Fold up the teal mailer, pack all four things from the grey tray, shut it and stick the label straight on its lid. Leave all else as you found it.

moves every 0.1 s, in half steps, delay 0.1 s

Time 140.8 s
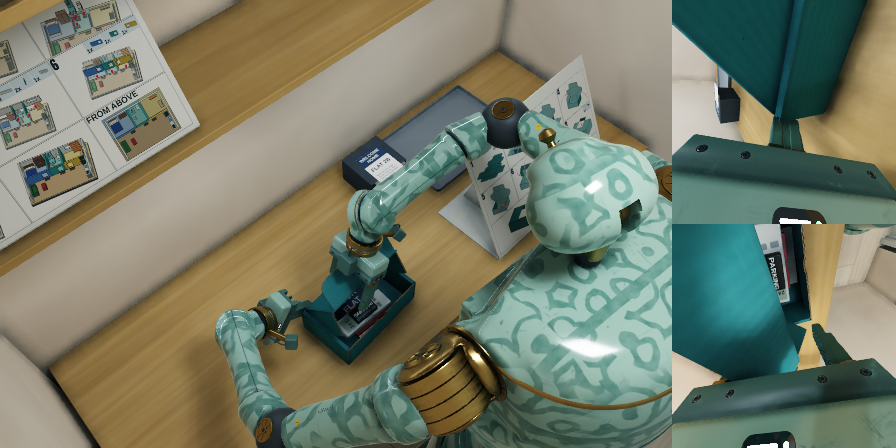C556 R492799411476593472572498431075e567727458 L471831420560557555458582461000e468772330

R477444521502494504500
R472450527
R468452529502500501500
R475464522
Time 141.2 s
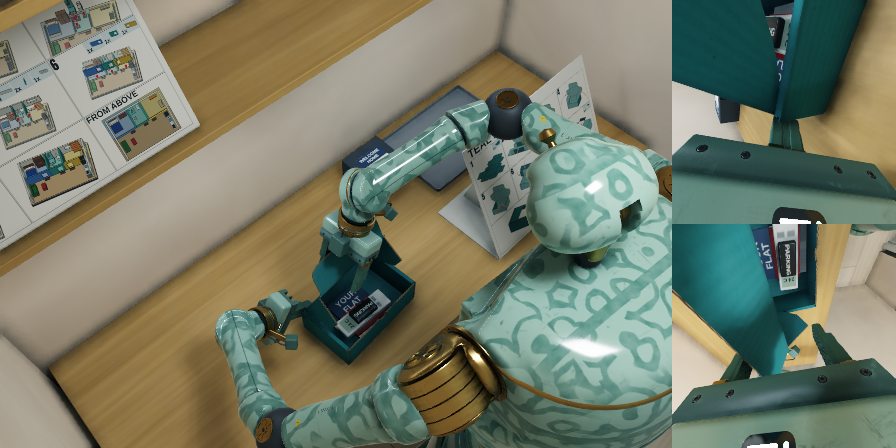C556 R487788416475593472575501433075e566723457 L471831420560558555458582461000e468772330

R486482510
hold
hold
hold
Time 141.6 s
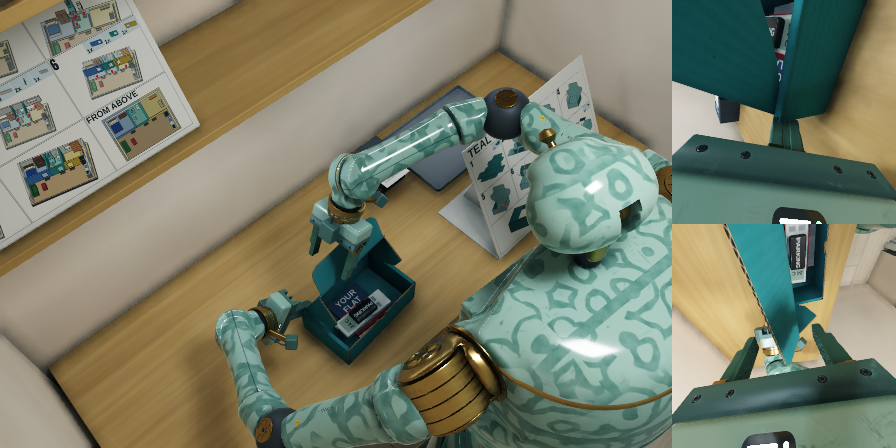C556 R484784418474593473575501433075e566722457 L471831420560558555458582461000e468772330

R513504513489500510483e530512531
R524510522478500520460e558532555
R522510521482500515460
R511506509495500509469
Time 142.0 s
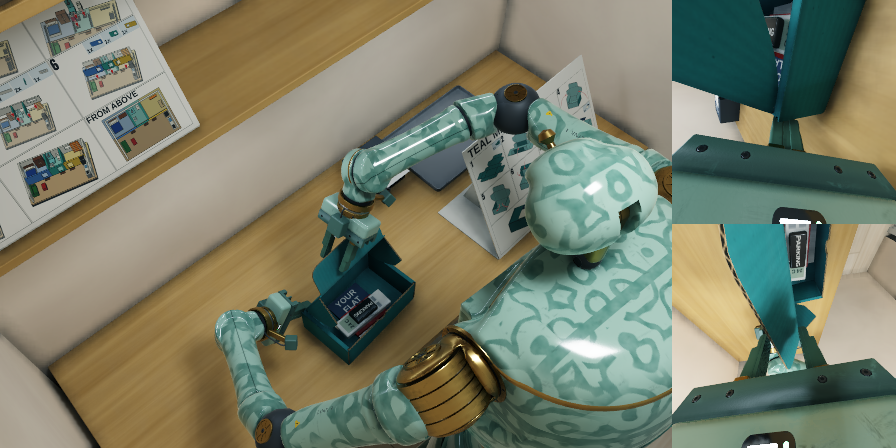C556 R487786421466587464574501433031e573727464 L471831420560558555458582461000e468772329

R500504500516500517500
R496508502532502532500
R496508502539500540500
R499508502539500543500
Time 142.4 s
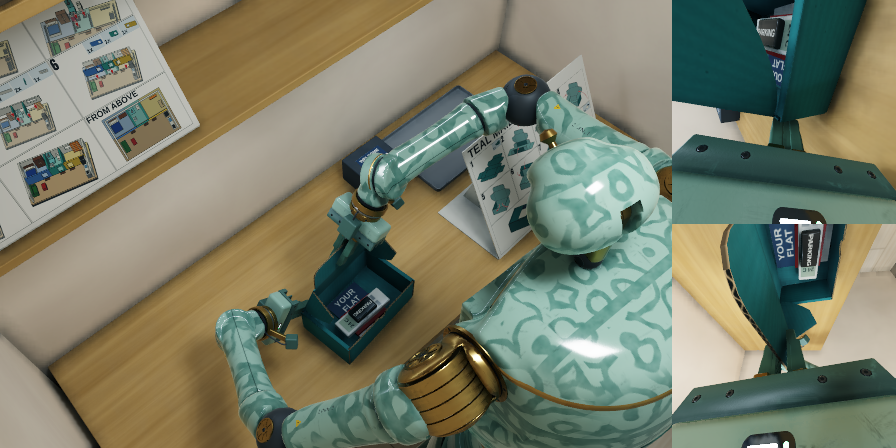C556 R487786421450584478572526436008e577723467 L471831420560557556458582461000e468772330

R500506500539500543500
R500504500539500543500
R498504499538500542500
R498502499524500529500
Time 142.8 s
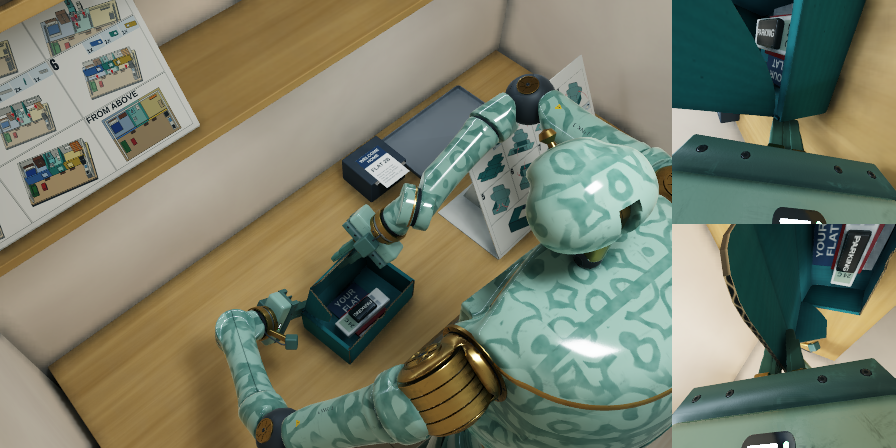C556 R488787421427569499559562448008e579729468 L471831420560557556458582461000e468772329

hold
hold
R501502498512500515500
R502506497526500530500
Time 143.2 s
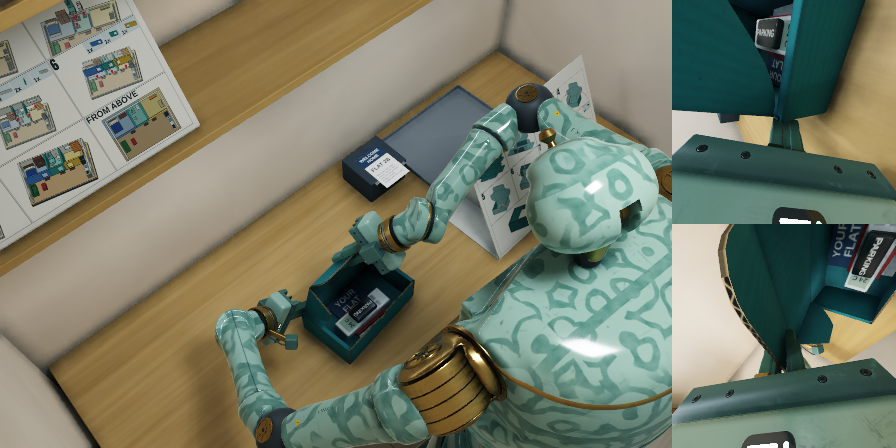C556 R487787421422562503554570453008e580733468 L471831420560557555458582461000e468772329

R502506497532500539500
R499506497534502540500
R499508497536502541500e509572477
R501508498536500541500e509562477
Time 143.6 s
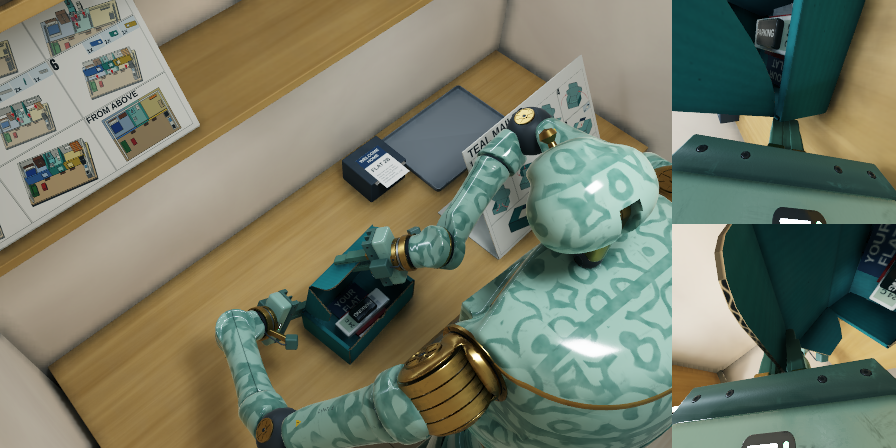C556 R488789421407533517528593475008e583748465 L471831420560558555458582461000e468772329

R501508498536500541500e508556476
R501508498536500541500e505554473
R501510498534500540500e502546471
R500508500528500534500e500536474
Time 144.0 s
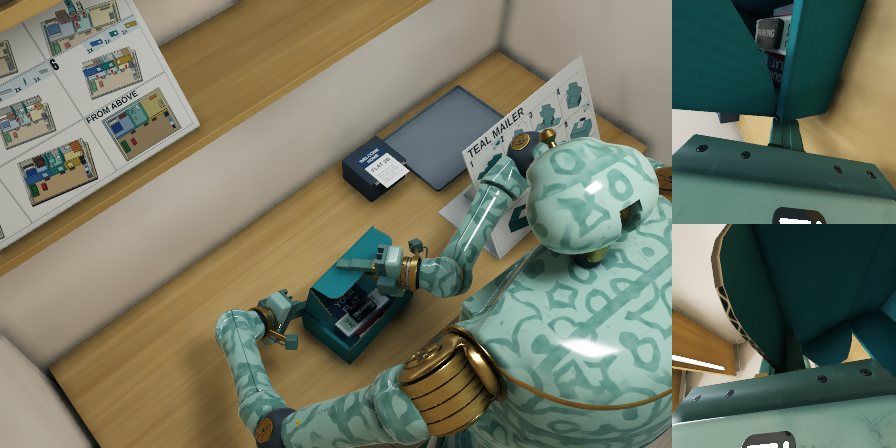C556 R488790421402504521504600497008e584759460 L471831420560558555458582461000e468772329

R500506500518500520500
R500502500504500505512
R501498498486500484500
R504494498471500468530
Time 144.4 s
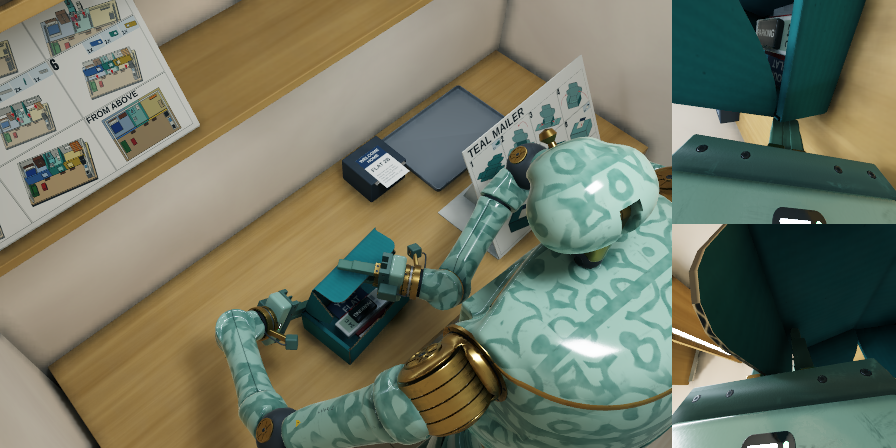C556 R488791420402500521500600500020e584761459 L471831420560558555458582461000e468772330

R505488496461500457500e500454531
R507486493457500452526e493442531
R507486493456500449500e489432529
R506488494458500450500e487426525
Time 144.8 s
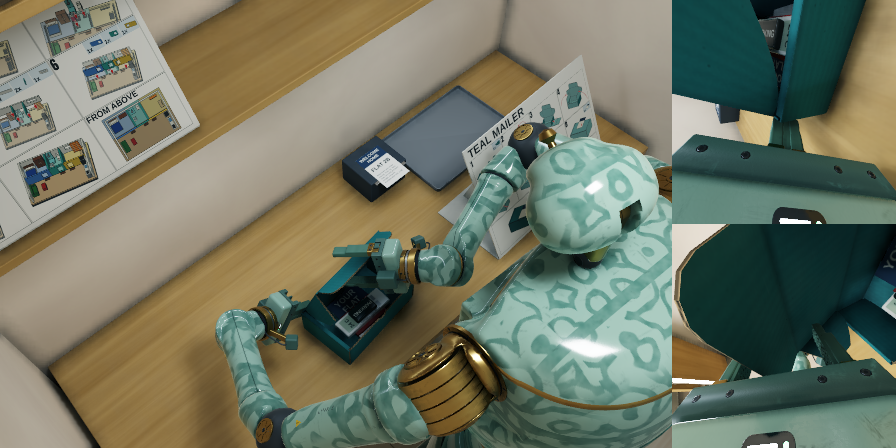C556 R489788420409538515532590471075e584750465 L471831420560557555458582461000e468772329

R505488496461500457500e486424519
R504490498467500463500
R503494499479500477500
R501496498
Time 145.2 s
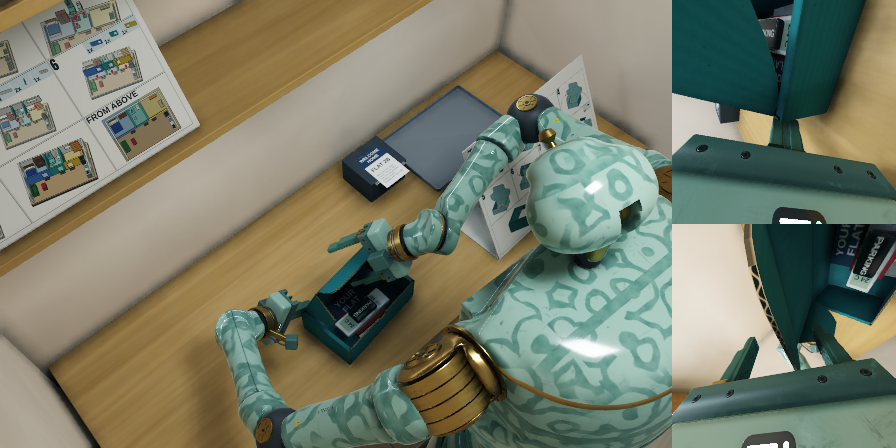C556 R490786419421562503553570452075e582737468 L471831420560557555458582461000e468772329

hold
hold
R512480484500502496500
R523458467501504491500
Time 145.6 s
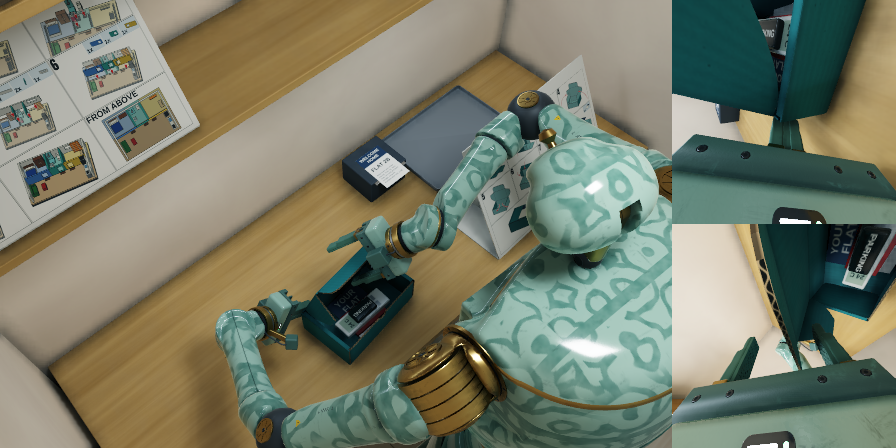C556 R491785418422563503554569451075e581735468 L471831420560558555458582461000e468772329

R527446460502504489500
R522448464501504487500
R501452484495506478500
R476460504487506471500
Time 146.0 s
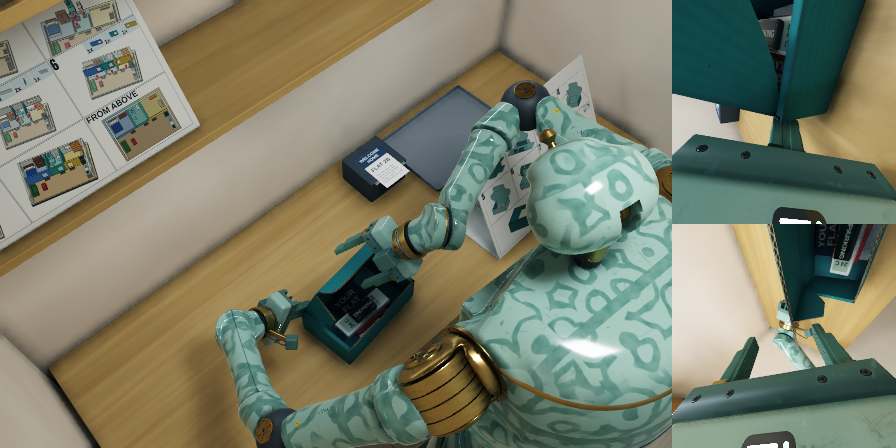C556 R494774411430571506559562449075e575725466 L471831420560557555458582461000e468772329

R464478516486504473500
R467496519489504479500
R480504513493502489500
hold
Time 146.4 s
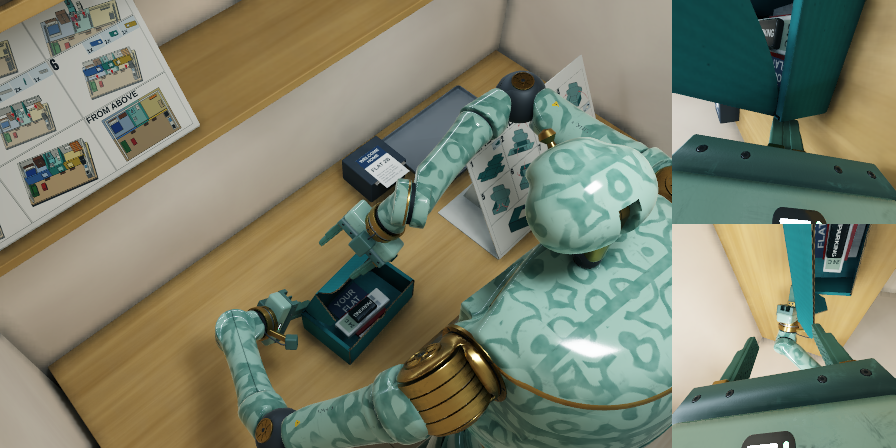C556 R488772414442582501566548442075e572719463 L471831420560557555458582461000e468772329

hold
hold
R498506503
R496516507
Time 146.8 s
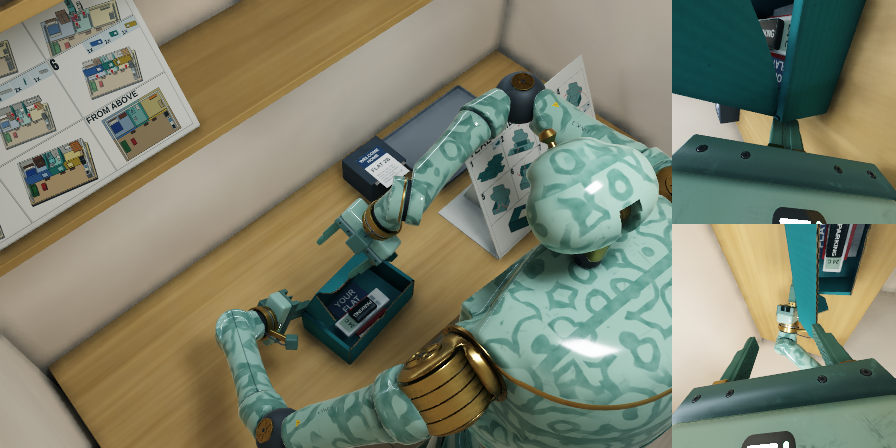C556 R488772415442581501566548442075e572720463 L471831420560558555458582461000e468772329

R501522503
R509522494
R516526489504500505500
R522532483507500507500
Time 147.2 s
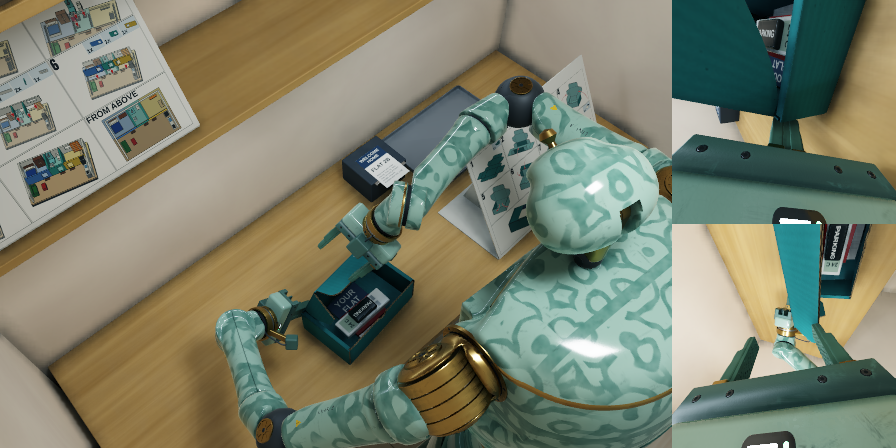C556 R489777414441581501566549443075e573723463 L471831420560558555458582461000e468772329

R523538481509500508500
R523544481508500510500
R522550483508500510500
R518558485503500502500
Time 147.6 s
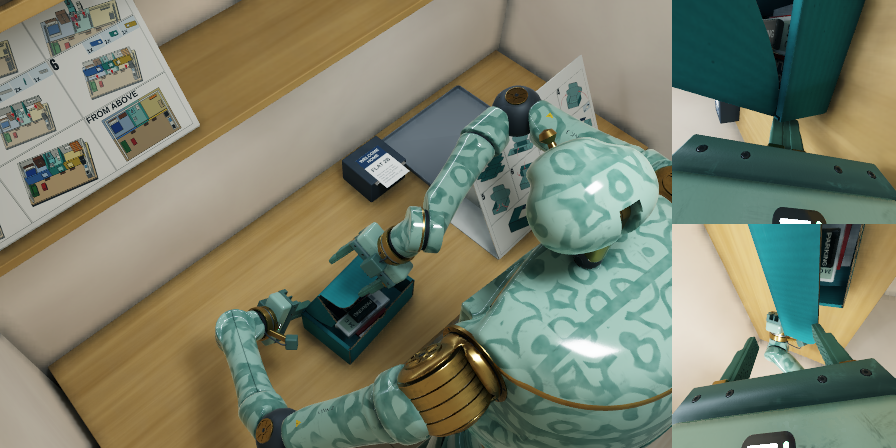C556 R494786410436577505562556445075e573730463 L471831420560558555458582461000e468772329

R508572495483500478500
R497580505459500451500
R492578509446500436500
R491564506444500435500 L500500500
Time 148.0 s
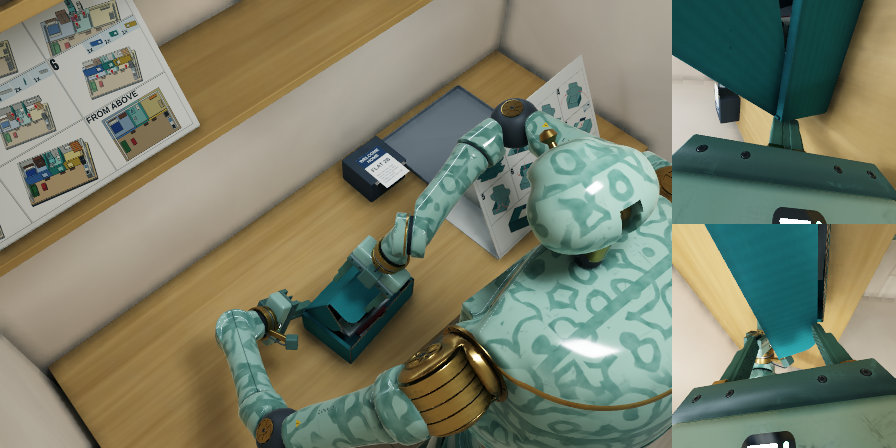C556 R494802410461591486574521436075e571735461 L471831420560558555458582461000e468772329

R493544503463500461500
R497526498489500491500
hold
R501504498501500503497
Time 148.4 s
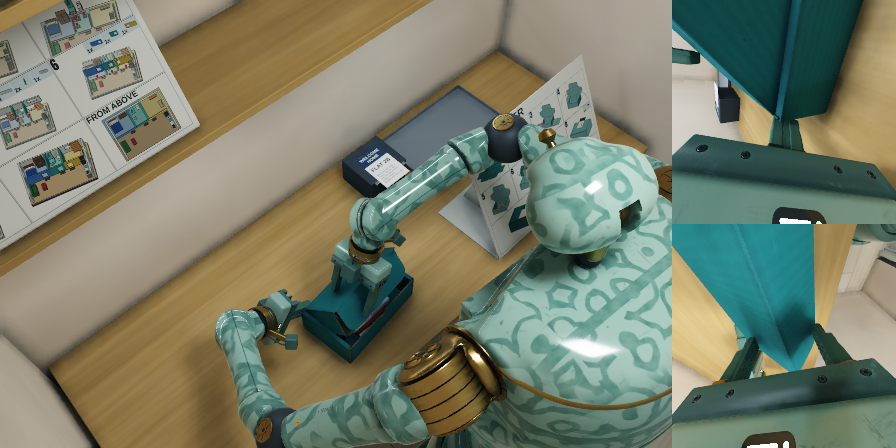C556 R494809410476593472576499435076e569740457 L471831420560558555458582461000e468772330

R497502501499500502509
hold
hold
hold
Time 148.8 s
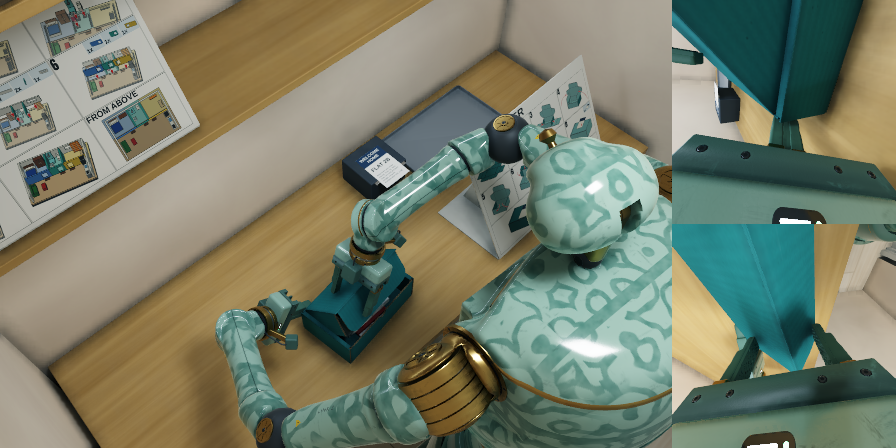C556 R494809410476593471576499435075e569740457 L471831420560558555458582461000e468772330

hold
R500512500506500506500
R499526502512498515500
R501536503516498519500
R501536503516500519500
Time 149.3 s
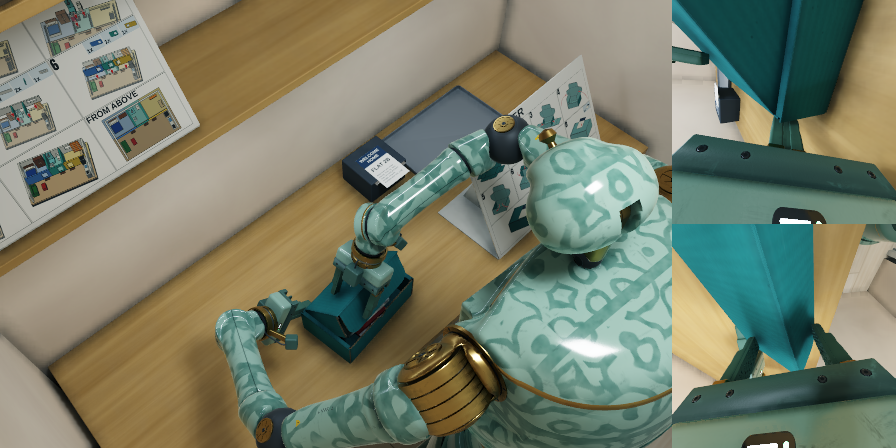C556 R493812410471592476576507436075e571742458 L471831420560558555458582461000e468772330

R501532503514500516500
R502526501510500511500
R504522498
R508518495498500496500
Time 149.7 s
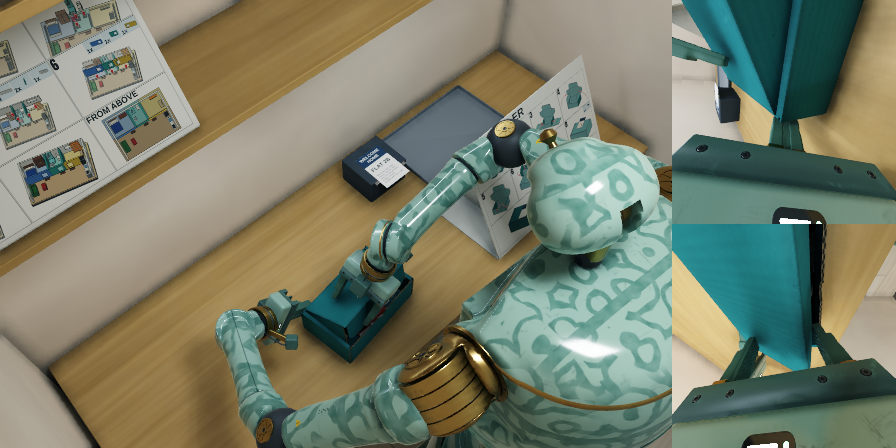C556 R494817410460590484575521437075e572745458 L471831420560558556458582461000e468772330

R512514491489500484500
R516510489479500473512
R518510485477500472500
R517512484480500476522
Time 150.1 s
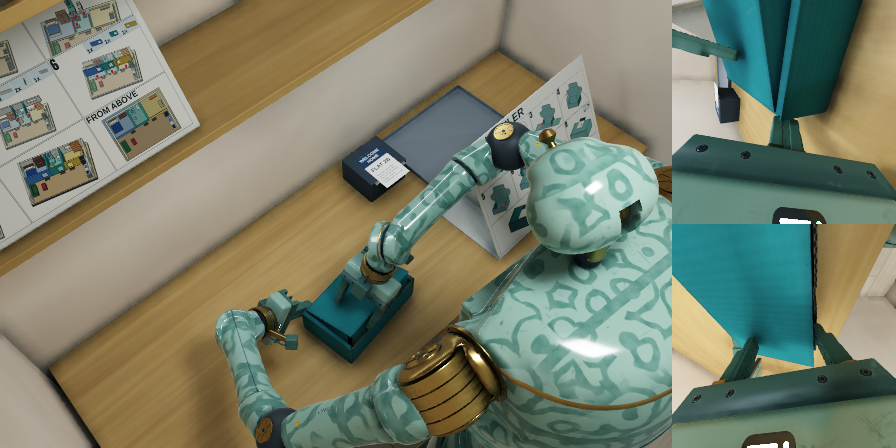C556 R496820408472593474576505435088e571746457 L471831420560558555458582461000e468772329

R511512490484500481500
R505514496488500485500
R505514496492500490500
hold
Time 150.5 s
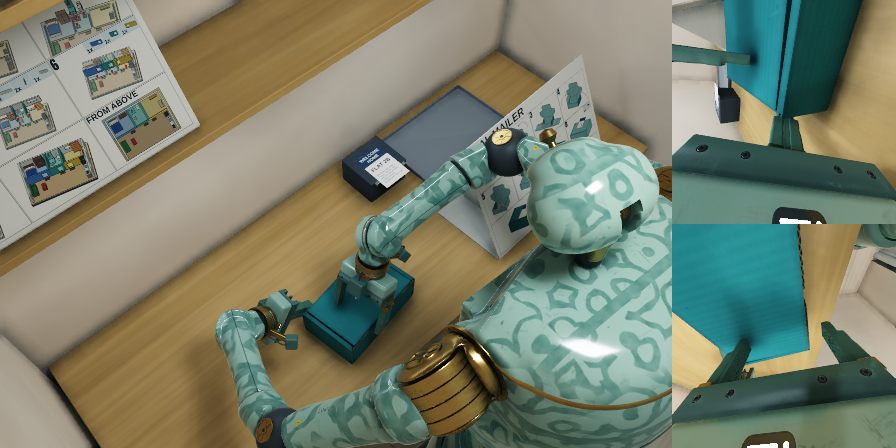C556 R497820407480592468576494435100e570747455 L471831420560558555458582461000e468772330

hold
R518472502499500494492 L467478489503490507500
R540434508500500493462 L440456479507486516500
R575428520503500495500 L446436476512504531500
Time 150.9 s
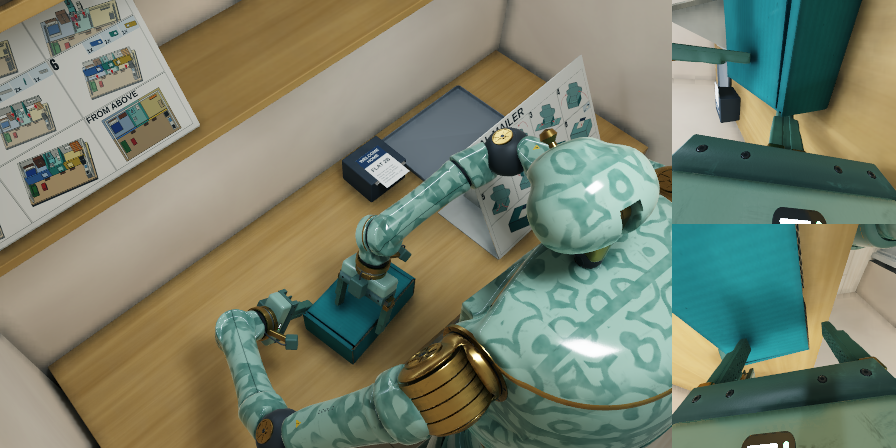C556 R499816408480593468576494435077e572743459 L466828419556559559457581460000e466769324

R610454531508498495468 L478428486517528541510
R628472539509498496500 L506432506517540548506
R632476542511498497468 L526446530517540548500
R633478540511498497500 L551470558515538544507
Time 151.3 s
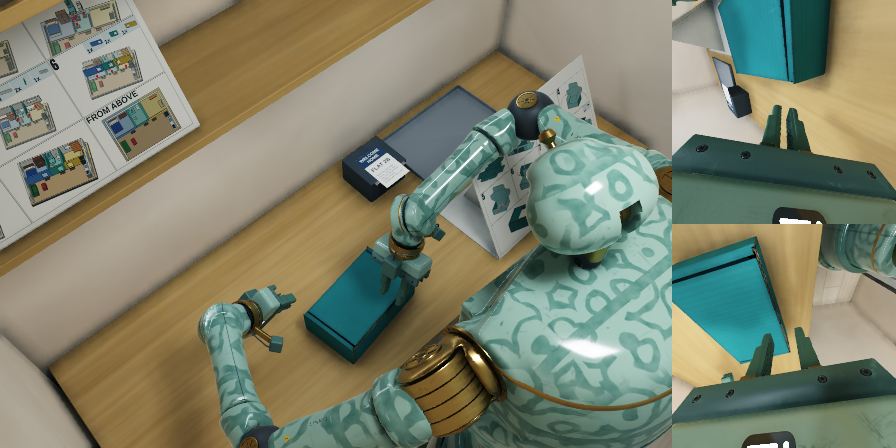C556 R521807415482595474576497435016e589733473 L463814418547568556428567480002e462763321

R623478536511498497500 L573490583514536542511
R580486523507498497500 L584500596514534539500
R531494510 L584502599514532539506
R504498500 L583502598514532539500
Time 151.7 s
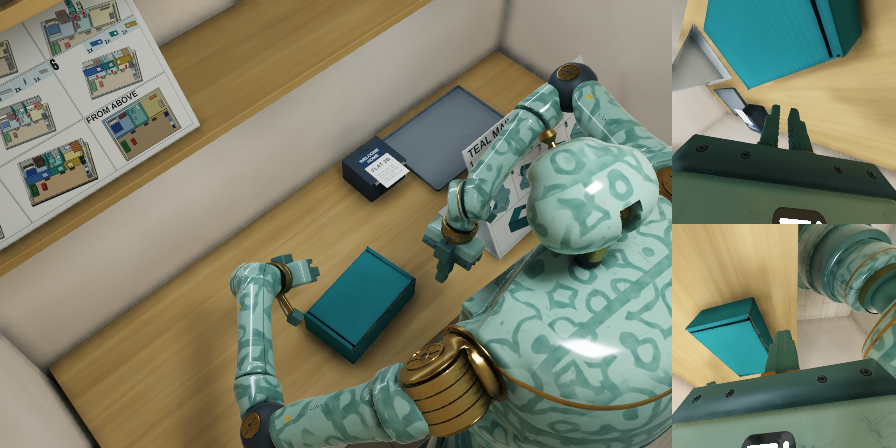C556 R542804421482596480577501436000e601729479 L478812435540576552410542507019e465767337

L581502597514532539505
L583500598514534539500
L584500599514532539505
L584500599514532539500
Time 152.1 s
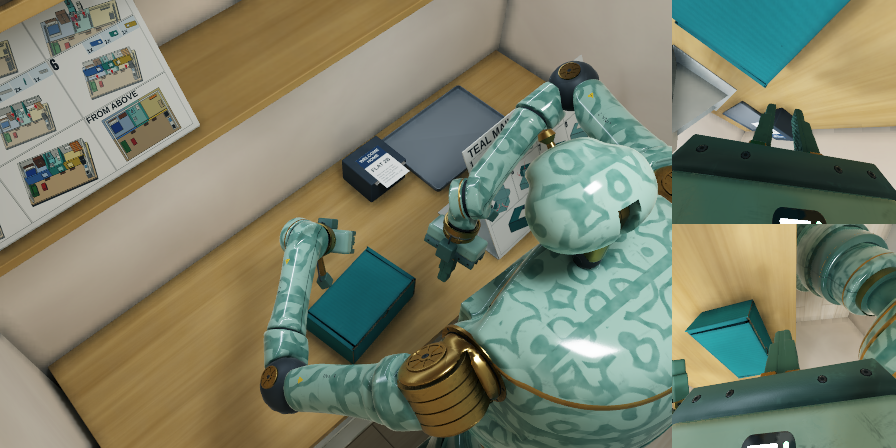C556 R542804421483596480577500436000e601728479 L495812456530580551407514533029e473769359

L583502598514532539506
L580500599514532539500
L582500600515532540505
L583500601515532540500
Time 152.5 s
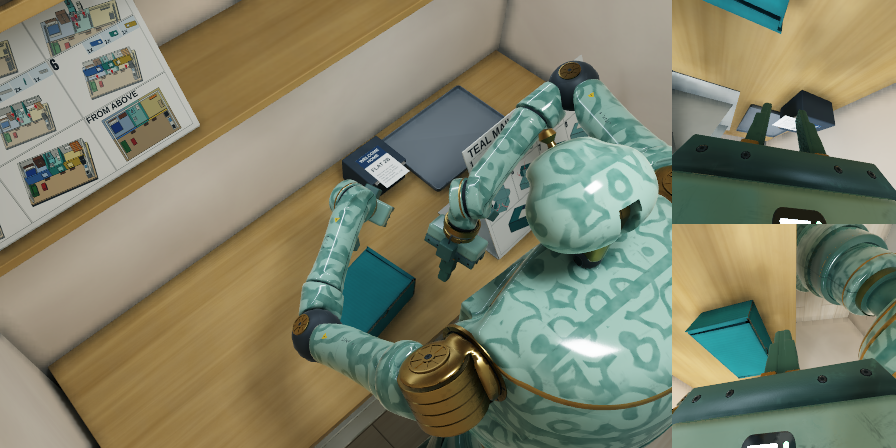C556 R542804421483597480577500436000e601728479 L515812480518582554420480557040e488766380

L577500592513530536500
L550500557509520524500
L517500518
L498502499
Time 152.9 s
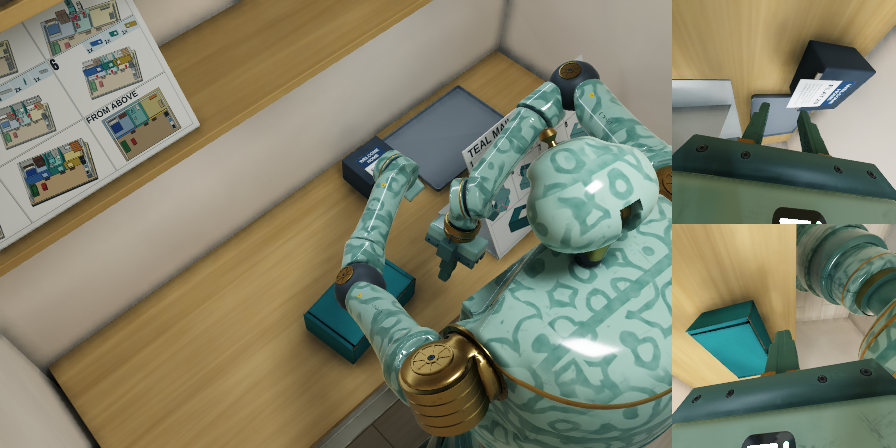C556 R542804421483596480577500436000e601728479 L526813493511582557434463566040e501762392

hold
hold
hold
hold
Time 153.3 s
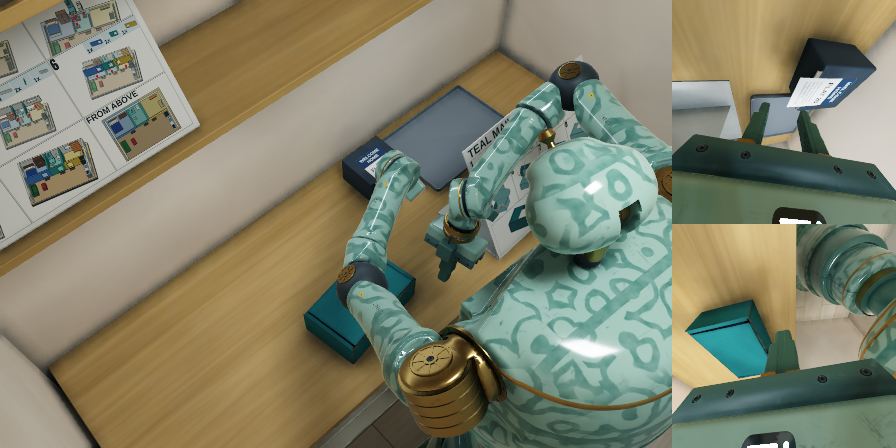C556 R542804421483596480577500436000e601728479 L526813493511581557434463566040e501762392

L496512507519504512496
L492526514537510523492
L493532515545512530500
L496528514545512530500
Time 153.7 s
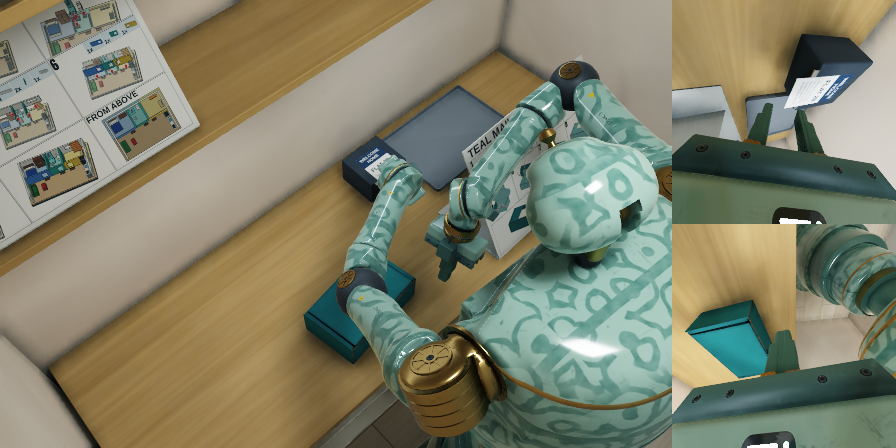C556 R542804421483596480577500436000e601728479 L524817495504569572444442559032e500767388

L493520519536510522500
L484514523522508514500
L478508524512504507500
L479504522505500503494
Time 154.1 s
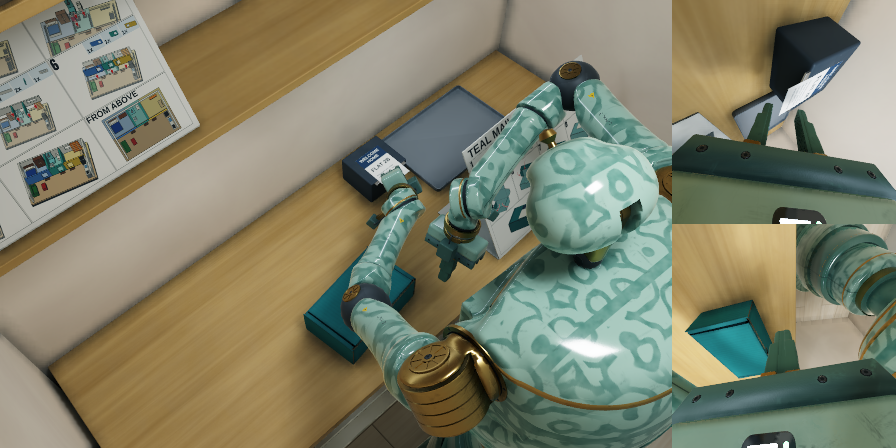C556 R542804421483596480577500436000e601728479 L522820499502556583455426550032e503770387

L487496513
L495488504500500500472
L500482500
L496484502
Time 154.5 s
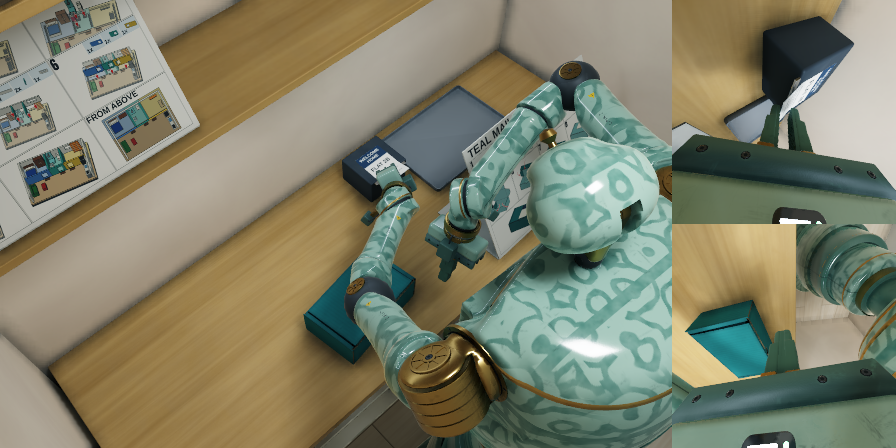C556 R542804421483596480577500436000e601728479 L520818502501554584456425549001e503768388

L501494498
L501494498
L501492498
L501486498
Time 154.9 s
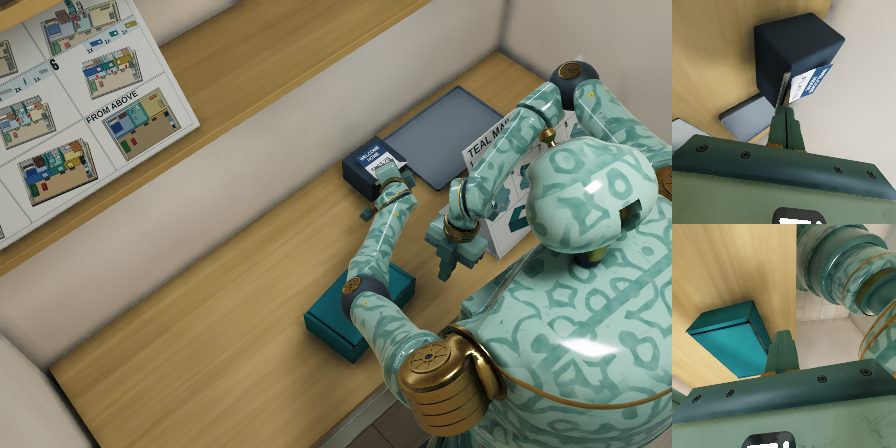C556 R542804421483596480577500436000e601728479 L520817502501555584455425549000e502768388

L501456498
L502428497500498500500
L503410495
L503410492500498500500e465476500
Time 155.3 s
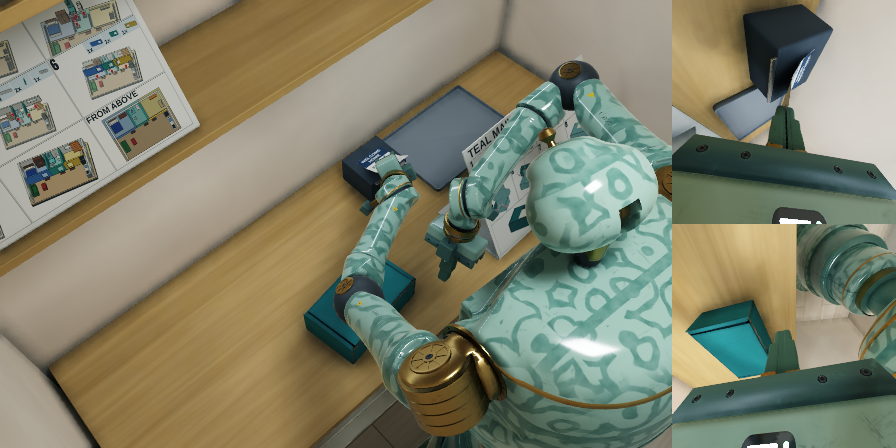C556 R542804421483596480577500436000e601728479 L520806501501555584455426549000e497765387

L492422471500496500500e454486483
L481438443502496501500
L469466413502494501500
L461490391502494501500
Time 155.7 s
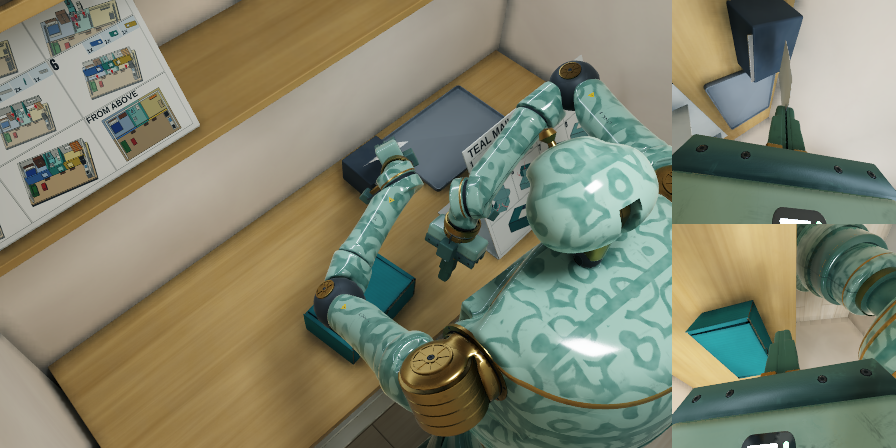C556 R542804421483596479577500436000e601729479 L518791493498554584454425547000e486766379

L458504385500494500500
L458508385500494500500
L458508385502494501500
L458508385502494501500
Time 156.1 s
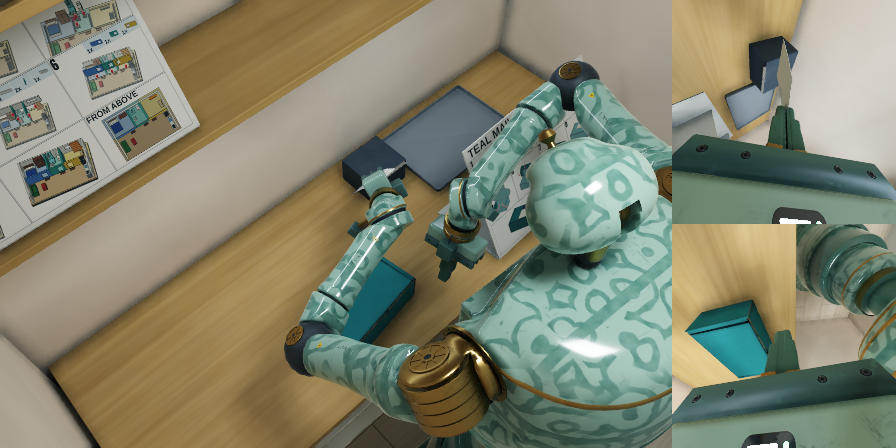C556 R542804421483596480577500436000e601729479 L509791469494554584452424545000e474771358

L457508384500494500500
R495498504 L459508383500494500500
R465490530491500506500 L471512383502494501500e473486387
R429480557482500515500 L486518381501494503500
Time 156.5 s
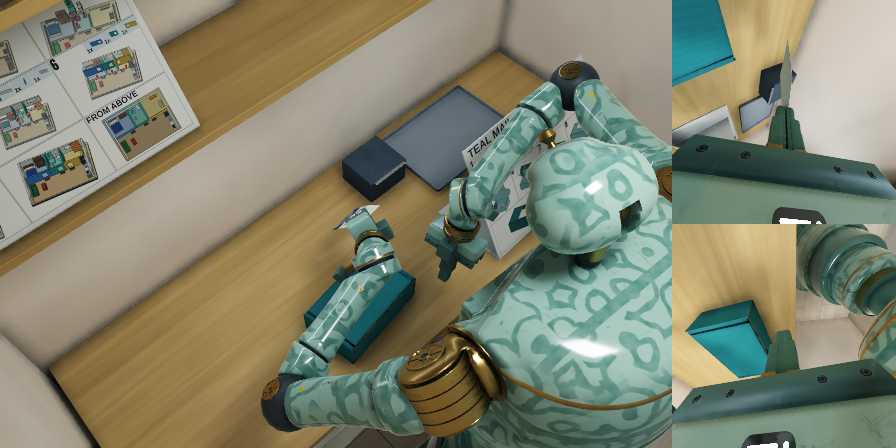C556 R541804422483596479577500437000e602729479 L500792445490553584451424542000e467771334

R411474572478500520500 L512524385
R406474571480500518500 L529528396
R401476561483500516500 L525520433
R394478550488502512500
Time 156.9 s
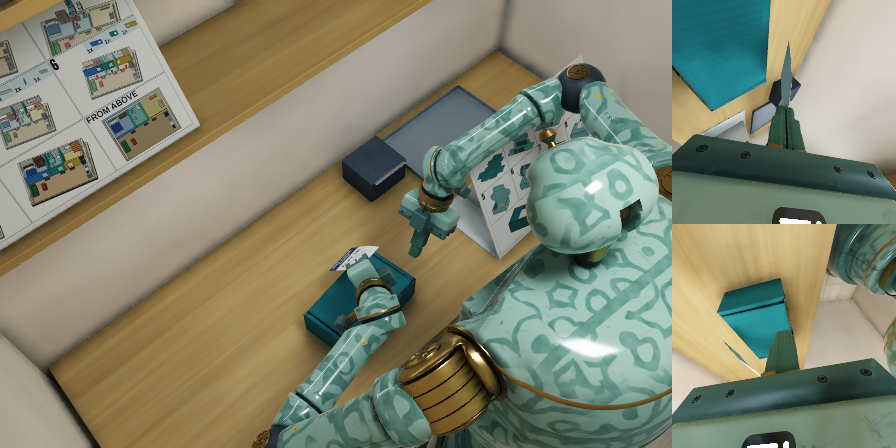C556 R522798436472589465577499437000e602733479 L503797422488553584451423541000e468770316

R387482538
R392486527498500503500
R430490511 L501500498
hold
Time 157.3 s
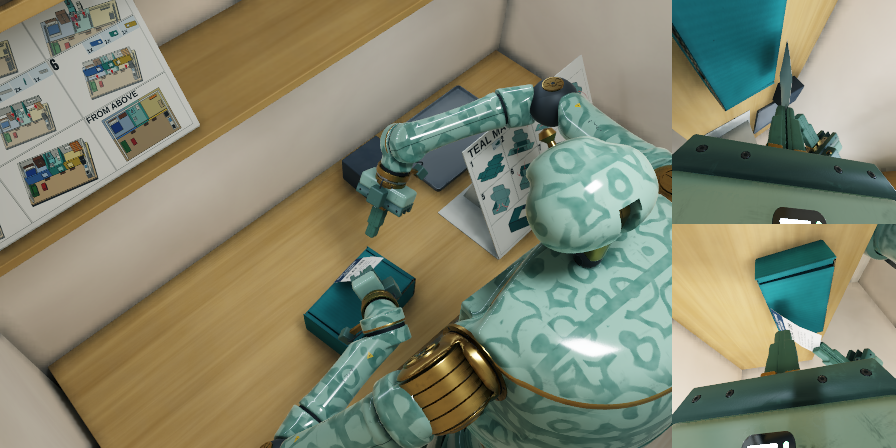C556 R499795443469586460578499437000e588735472 L503797421488553584451423541000e468770316

hold
hold
L506526494
R498500499 L514550485500498500500
